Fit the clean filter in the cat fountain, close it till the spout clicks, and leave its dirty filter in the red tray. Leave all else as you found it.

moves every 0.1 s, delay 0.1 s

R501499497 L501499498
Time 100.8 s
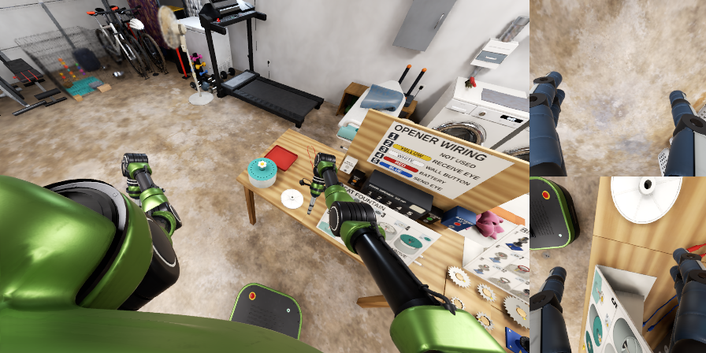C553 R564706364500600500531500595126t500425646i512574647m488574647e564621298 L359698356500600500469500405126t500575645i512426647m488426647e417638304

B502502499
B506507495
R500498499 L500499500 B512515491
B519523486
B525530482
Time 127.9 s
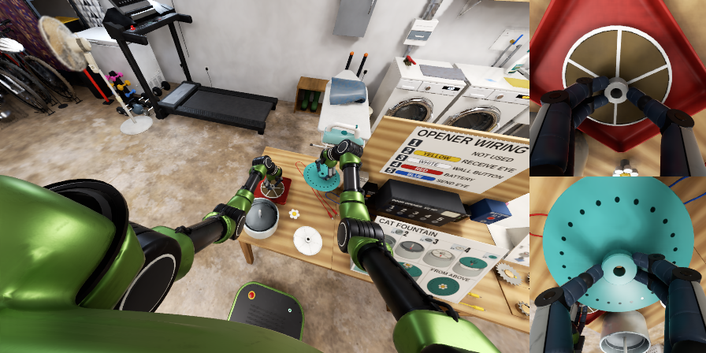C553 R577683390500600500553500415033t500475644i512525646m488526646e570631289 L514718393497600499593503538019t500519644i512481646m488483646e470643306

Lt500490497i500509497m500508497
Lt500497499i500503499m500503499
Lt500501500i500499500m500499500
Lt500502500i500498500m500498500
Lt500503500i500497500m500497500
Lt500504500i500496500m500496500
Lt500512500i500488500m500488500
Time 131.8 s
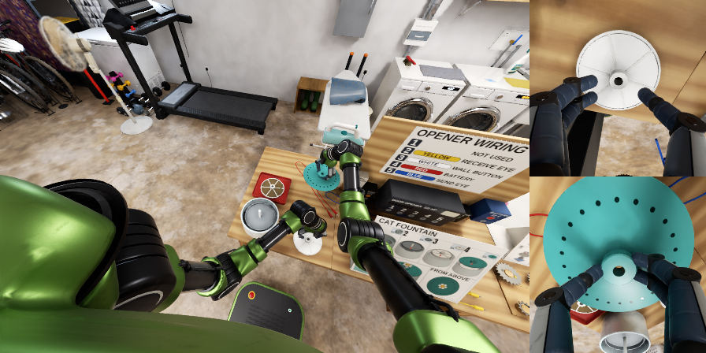C553 R577683390500600500553500415033t500475644i512524646m488525646e570631289 L554709317500600500599500486049t500534645i512468646m488467647e468658268

L501520496
L500521498
L500519499
L500515499
L500509499
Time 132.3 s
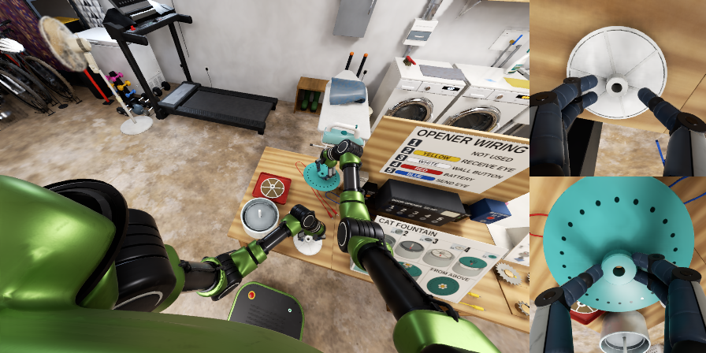C553 R577683390500600500553500415033t500475644i512524646m488525646e570631289 L555717317500600500599500486049t500534645i512468646m488467647e468658268

hold
hold
hold
Lt500496500i500504500m500505499
Lt500488500i500512500m500513499
Lt500488500m500512500
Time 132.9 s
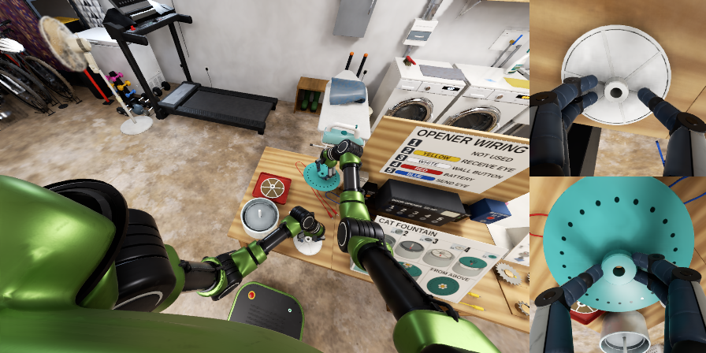C553 R577683390500600500553500415033t500475644i512524646m488525646e570631289 L555719316500600500599500486045t500532645i512469646m488470647e468658268

Lt500488500i500512500m500512500
Lt500494500i500505500m500504500
Lt500494498i500505499m500505499
Lt500487494i500510496m500510496
Lt500479490i500516493m500517493
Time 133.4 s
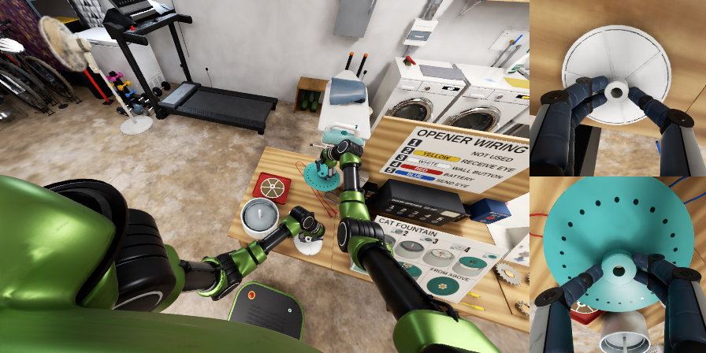C553 R577683390500600500553500415033t500475644i512524646m488525646e570631289 L555719316500600500599500486022t500520645i512481647m488480647e468658268

L499497499i500516494m500517493
L499488499t500480492i500517494m500518494
L497477500501499500500
L487463504501497500500t500481492
L476454509500495500500
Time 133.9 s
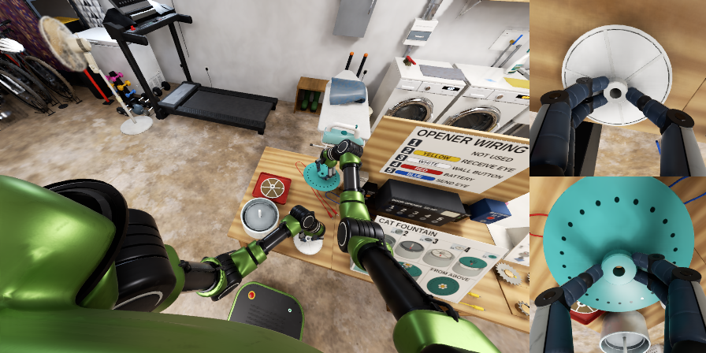C553 R577683390500600500553500415033t500475644i512524646m488525646e570631289 L554712317500600500599500487019t500518644i512481646m488482646e467658267

L463451515500494500500
L454454519500493500500
L448458522500491501500
L444462523500491501500
L442466524500490501500
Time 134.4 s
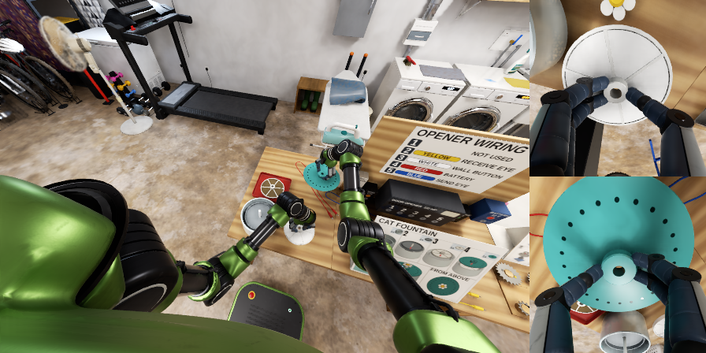C553 R577683390500600500553500415033t500475644i512524646m488525646e570631289 L537694324501600500600499497019t500518644i512482646m488482646e460659264

L441470524500490501500
L440474525500490501500
L439477526500490501500
L438485525500490501500
L441493524500491501500
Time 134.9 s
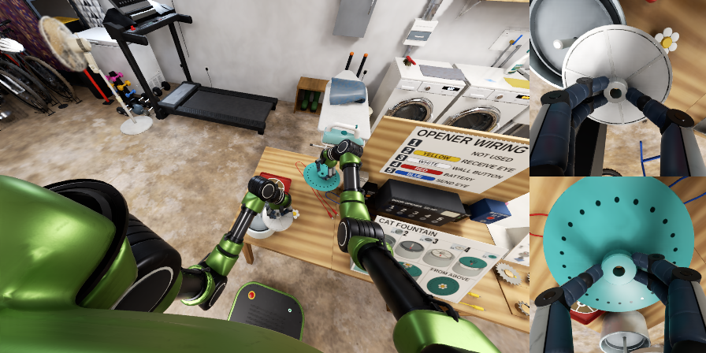C553 R577683390500600500553500415033t500475645i512524646m488525646e570631290 L512682335501600500599499512019t500518644i512482646m488482646e456659262

L455504518500493501500
L470512512500495501500
L485512505
hold
L499501500
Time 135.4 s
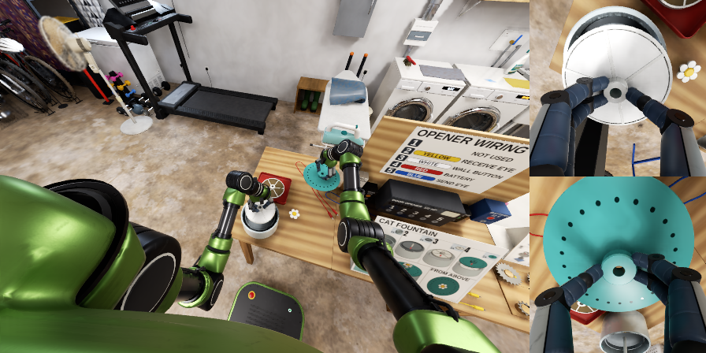C553 R577683390500600500553500415033t500475645i512524646m488525646e571631289 L496685342500600500598500521019t500518644i512482646m488482646e454659261

hold
hold
L501504499500500502500
L502508499499500503500
L502511500499500503500
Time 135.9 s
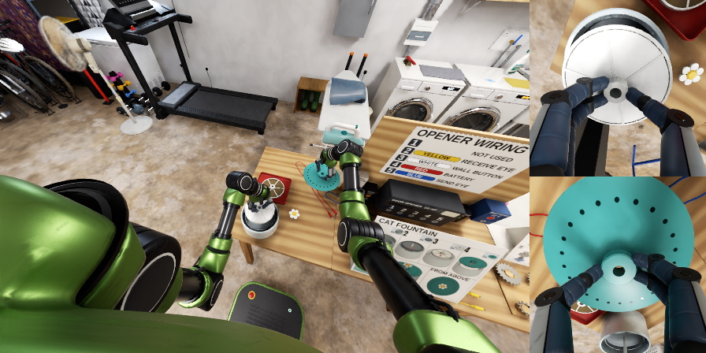C553 R577683390500600500553500415033t500475645i512524646m488525646e570631289 L497686342498600500598502521019t500518644i512482646m488482646e454659261

L501510500499500502500
L500507499
hold
hold
hold
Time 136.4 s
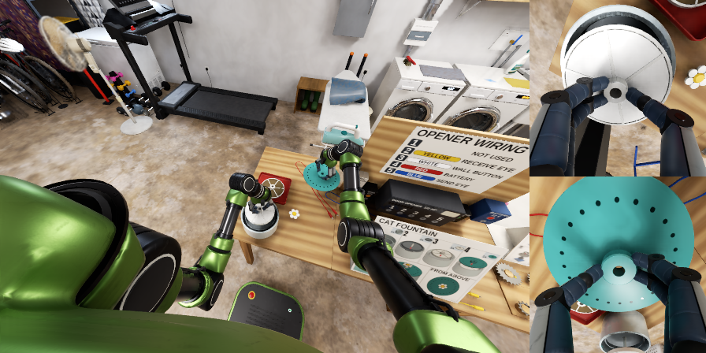C553 R577683390500600500553500415033t500475645i512524646m488525646e570631289 L497689342496600499598504521019t500518644i512481646m488482646e454659261

L500507499i500518493m500518492
L500516499
L500524499
L500526499
L500525499
L500523499
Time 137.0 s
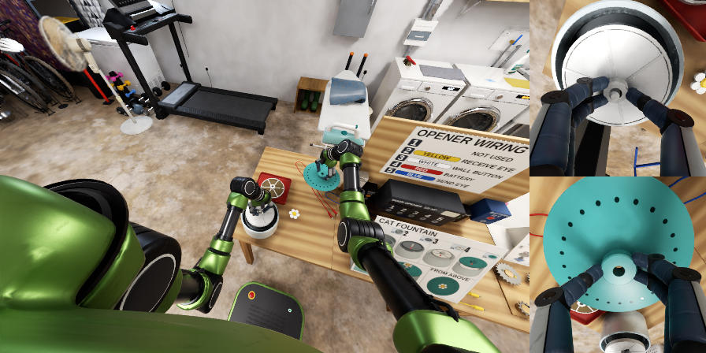C553 R577683390500600500553500415033t500475645i512524646m488525646e570631289 L497698342496600498598504521019t500518644i512482646m488482646e454659259

L500518499
L500513499
L500507499
hold
hold
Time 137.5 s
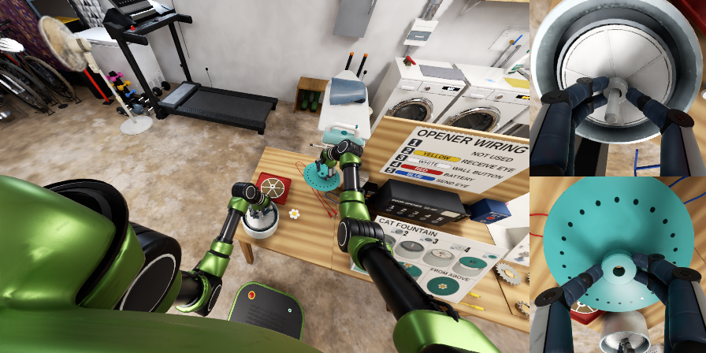C553 R577683390500600500553500415033t500475645i512524646m488525646e570631289 L497704342496600499598504521019t500518644i512482646m488482646e453659258

Lt500482493
hold
Lt500486495i500514495m500513495
Lt500495499i500505499m500505499
Lt500501500i500499500m500499500
Lt500502500i500498500m500498500
Lt500503500i500497500m500497500
Lt500504500i500496500m500496500
Lt500512501i500488500m500487500
hold
Lt500511501i500492500m500492500
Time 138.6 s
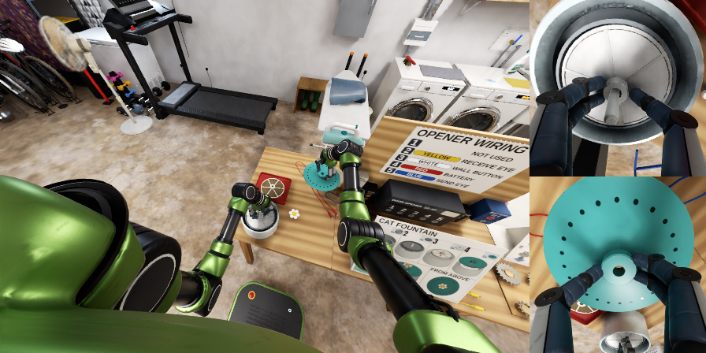C553 R577683390500600500553500415033t500475645i512524646m488525646e570631289 L497704342496600499598504521037t500526645i512472647m488473647e453659258

Lt500508500i500497500
R498498498 L499498499t500507500
R489495493500498500500 L499489499
R477492486500496500500 L500476499500499500500t500502500
R462491476500493500500 L500463499t500498500
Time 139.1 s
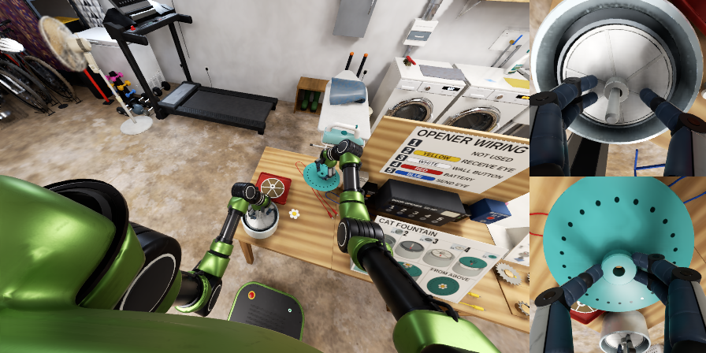C553 R575682389500600500554500416033t500475645i512524646m488525646e569633288 L496702342496600498598504521052t500537645i512468646m488468647e453659258

R450491469500491500500 L498458499500499500500t500497500
R442494465500489500500 L491463502500497500500
R440495464500489500500 L481472505500496500500t500498500
R440497464500489500500 L466482511500493500500
R440498465499489500500 L453488515500491499500
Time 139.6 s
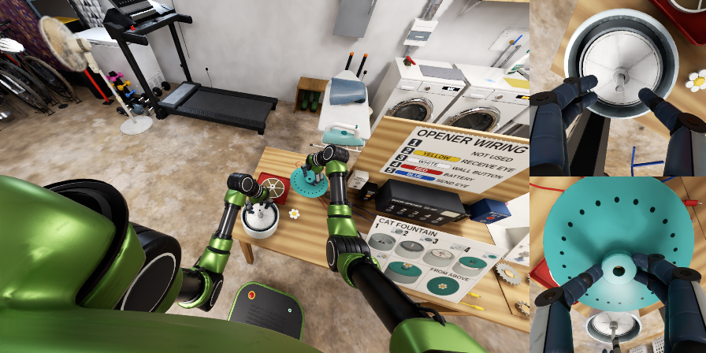C553 R553679376500600501565500424033t500475645i512524646m488525646e559643276 L493688344497600499597503525049t500534645i512468646m488468647e454659262

R441499464499489500500 L444492519501489499500
R441500464499489500500 L441495519501488499500
R441501464500489500500 L440497520501488500500
R441501464500489501500 L441498519501488500500
R441502464500489501500 L442498519501489500500
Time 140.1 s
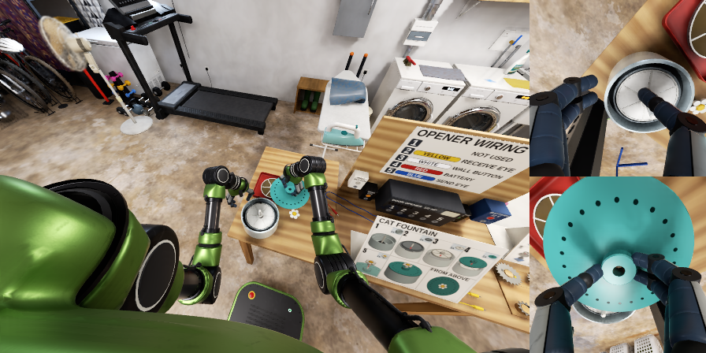C553 R527680361501600500577500436033t500475645i512524646m488525646e551649266 L469685352499600499591501541049t500534645i512468646m488468647e453659265

R441503464499489501500 L446499517501490499500
R443505465499489500500 L456499514501492500500
R446507467500490500500 L468499509501494500500
R457509473500492500500 L483499505501496501500
R470509480500494501500 L493499501
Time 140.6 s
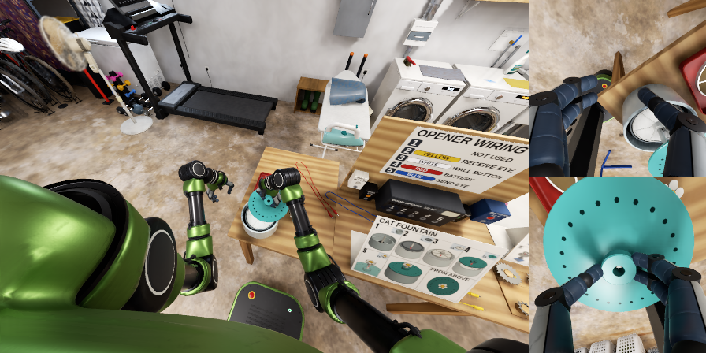C553 R500683345501600500587499450033t500475645i512524646m488525646e545651258 L448685359501600500585499553049t500534645i512468646m488468647e451659270

R485506489
R494503494
R499500498 L501499499500500500500
hold
hold
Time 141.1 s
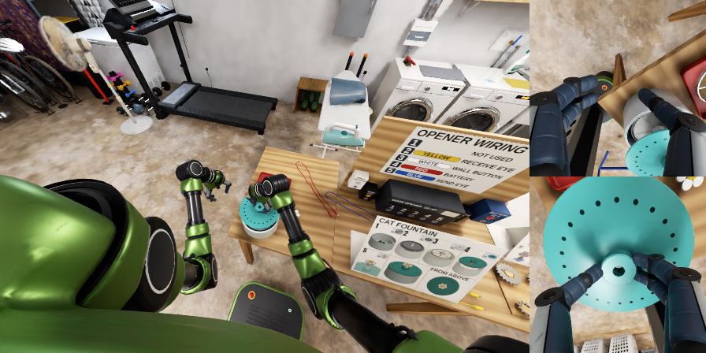C553 R496684342500600500588500453033t500475645i512524646m488525646e544652257 L448685359500600500585500553049t500534645i512468646m488468647e450659270

hold
hold
hold
R502499499 L502499498
hold
hold
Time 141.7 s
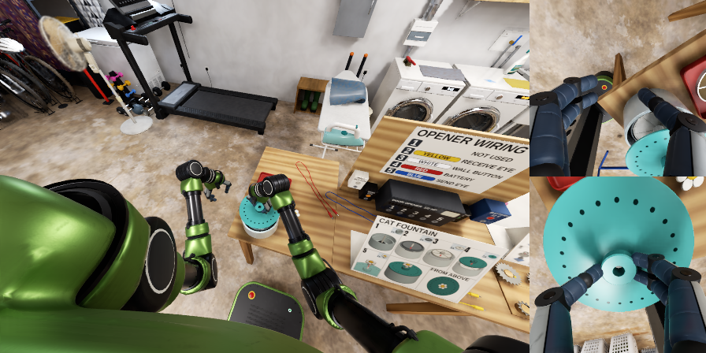C553 R496684343500600500588500453033t500475645i512524646m488525646e544652257 L448685359500600500585500553049t500534645i512468646m488468647e451659270

hold
R501504498
R501510498
R501513498
R500511499
R500508499
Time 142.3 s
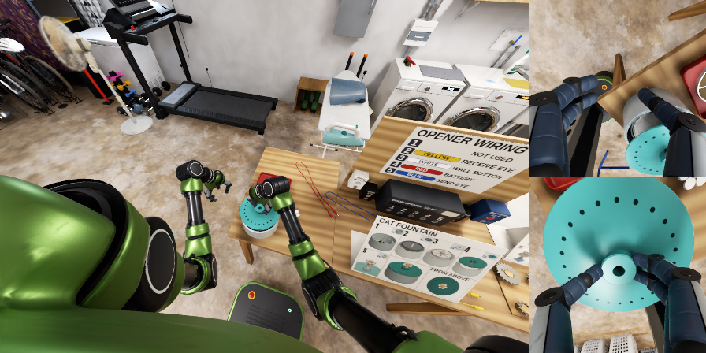C553 R496688342500600500588500453033t500475645i512524646m488525646e544652256 L448685359500600500585500553049t500534645i512468646m488468647e451659270

R500507499
hold
hold
hold
R501506498
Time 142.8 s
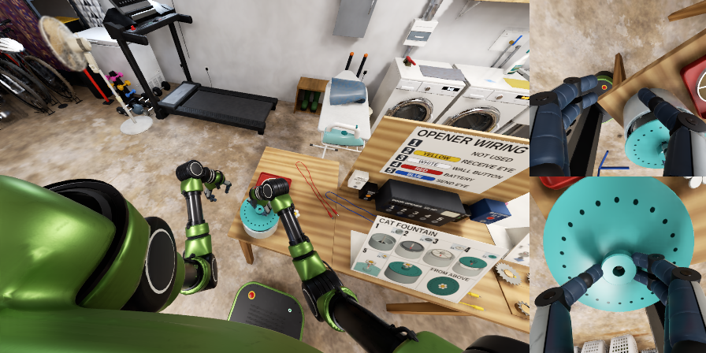C553 R496691342500600500588500453033t500475645i512524646m488525646e545652256 L448685359500600500585500553049t500534645i512468646m488468647e451659270

R501512499
R501516499
R501515499
R501512498
R501509498
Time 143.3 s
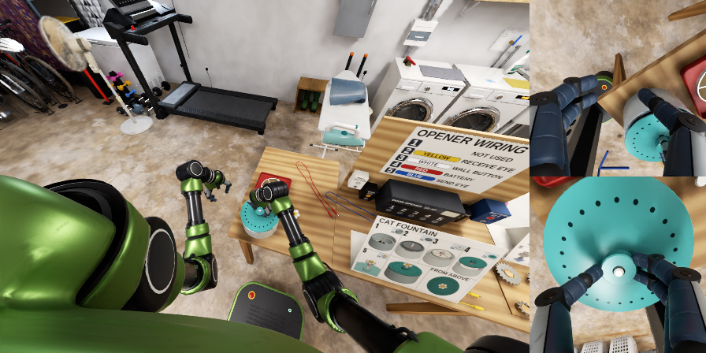C553 R496696343500600500588500453033t500475645i512524646m488525646e545653255 L448685359500600500585500553049t500534645i512468646m488468647e451659270

R500505498
R500502499
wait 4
Rt500510497i500492497m500490497
Rt500501500i500499500m500499500
Rt500499500i500501500m500501500
Rt500497500i500502500m500503500
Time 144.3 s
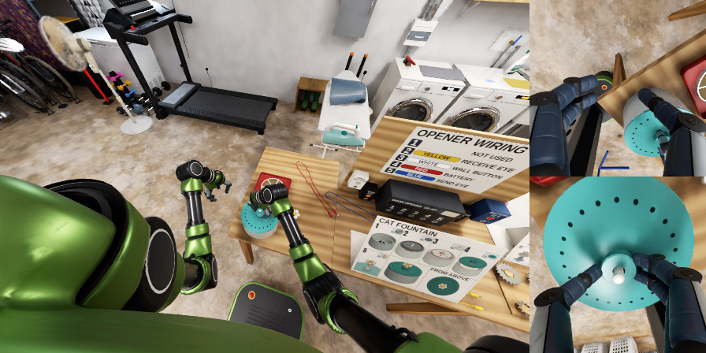C553 R496698343500600500588500453037t500473645i512526646m488527646e545653255 L448685359500600500585500553049t500534645i512468646m488468647e451659270

Rt500497500i500503500m500503500
Rt500492500i500509500m500508500
Rt500485500i500516500m500515500
Rm500513500
Rt500491500i500509500
hold
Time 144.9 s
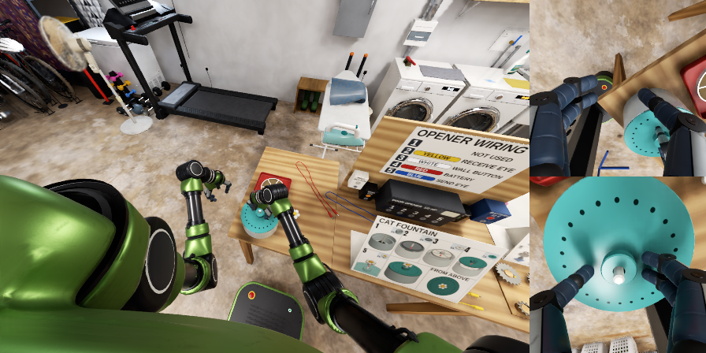C553 R496698342500600500588500453065t500458645i512541646m488541646e545653255 L448685359500600500585500553049t500534645i512468646m488468647e451659270

hold
hold
R501493499
R501481499
R504472499
R509471500
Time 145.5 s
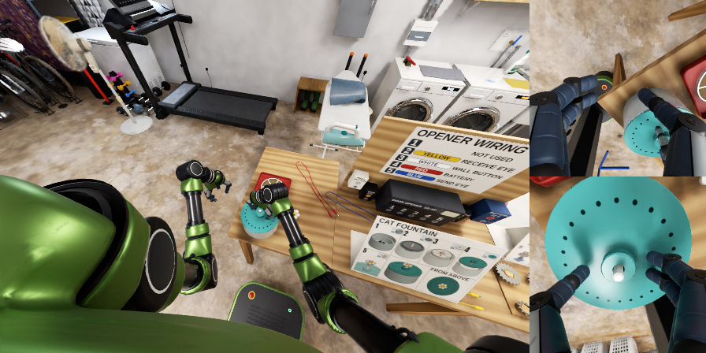C553 R496695343500600500588500453069t500456645i512542646m488543646e545653255 L448685359500600500585500553049t500534645i512468646m488468647e451659270

R522478502
R539489505
R553501507
R562509509
R564515509
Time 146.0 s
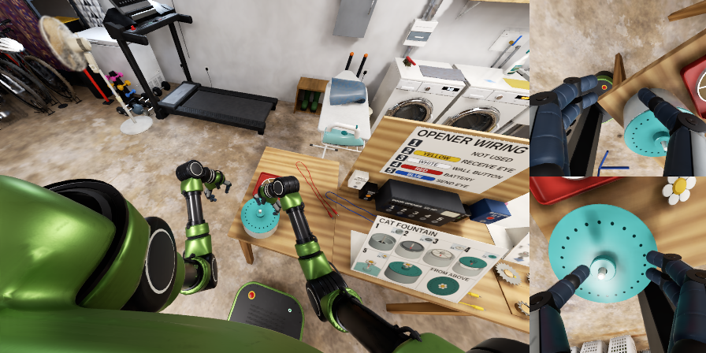C553 R510689345500600500588500453069t500456645i512542646m488543646e550653255 L448685359500600500585500553049t500534645i512468646m488468647e451659270

R564520509
R560526508 L500499499
R555531507
R543533505
R528531503
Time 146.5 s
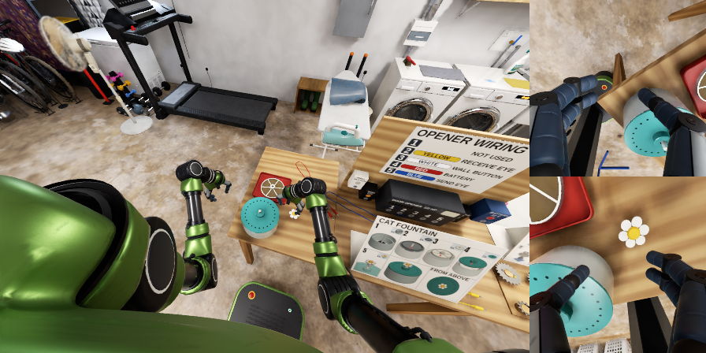C553 R536700349500600500588500453069t500456645i512542646m488543646e557654255 L448685359500600500585500553049t500534645i512468646m488468647e450659270

R514523501
R506513500
hold
hold
hold
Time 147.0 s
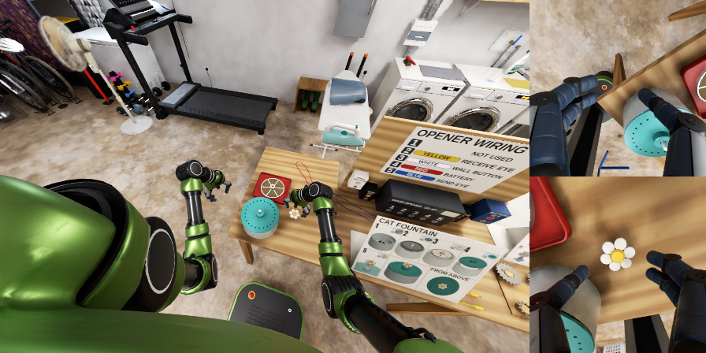C553 R541707350500600500588500453069t500456645i512542646m488543646e558654255 L448685359500600500585500553049t500534645i512468646m488468647e451659270

R500507499
R499514499
R499520499
R499521499
R500519499
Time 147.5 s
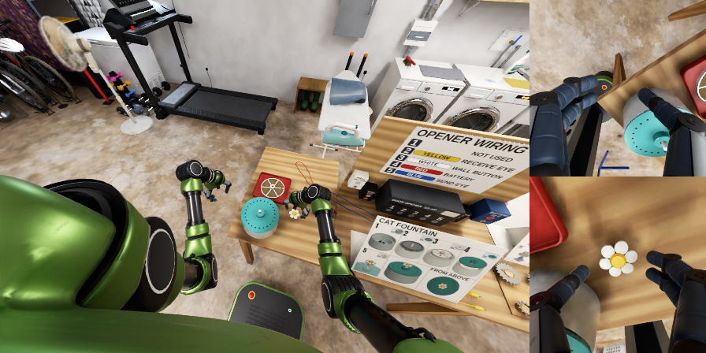C553 R541713350500600500588500453069t500456645i512542646m488543646e558654255 L448685359500600500585500553049t500534645i512468646m488468647e450659270

R500516499
hold
hold
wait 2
Rt500509500i500491500m500491500
Rt500513500i500488500m500488500
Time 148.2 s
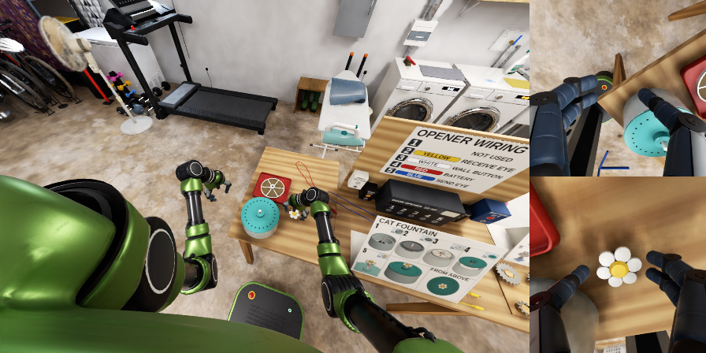C553 R541717350500600500588500453069t500456645i512542646m488542646e558654255 L448685359500600500585500553049t500534645i512468646m488468647e450659270

R501500499t500512500i500488500m500488500
Rt500504500i500497500m500497500
Rt500506499i500495499m500495499
Rt500515496i500489498m500489498
Rt500524493i500482496m500482496
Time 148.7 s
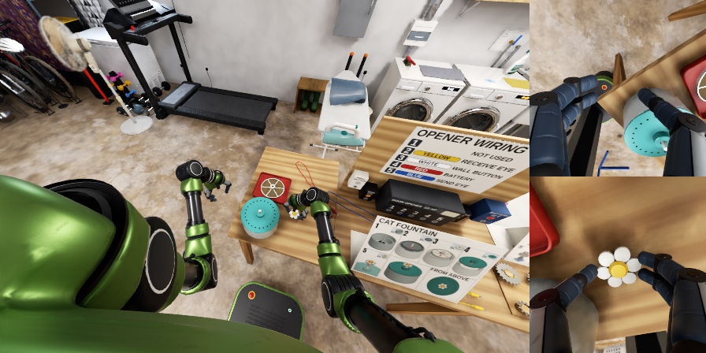C553 R541718350500600500588500453046t500468645i512531646m488532646e558654255 L448685359500600500585500553049t500534645i512468646m488468647e450659270

Rt500522493m500482496
R500494499t500522493i500481495m500480495
R500484499
R496470498
R490457497
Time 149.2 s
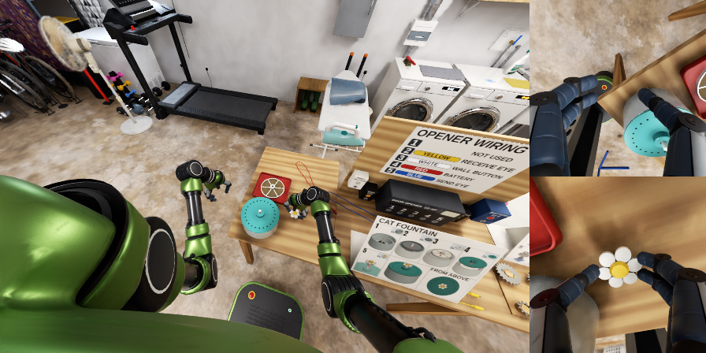C553 R541713350500600500588500453045t500470644i512531646m488532646e558654255 L448685359500600500585500553049t500534645i512468646m488468647e450659270

R480450495
R469449494
R459453492
R452458491
R447464490
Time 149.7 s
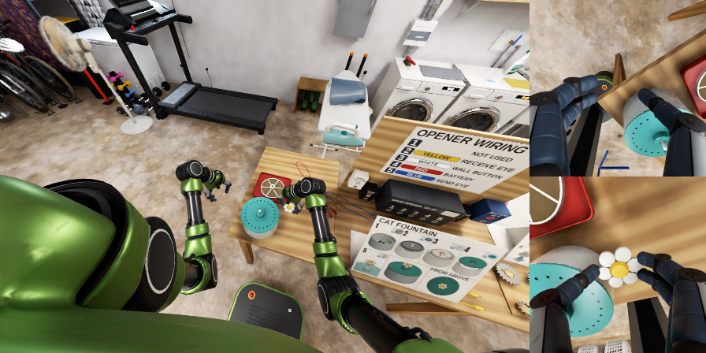C553 R527693348500600500588500453045t500470644i512531646m488532646e554654255 L448685359500600500585500553049t500534645i512468646m488468647e450659270

R444470489500499500500
R442476488
R442482488
R449490490
R461499492
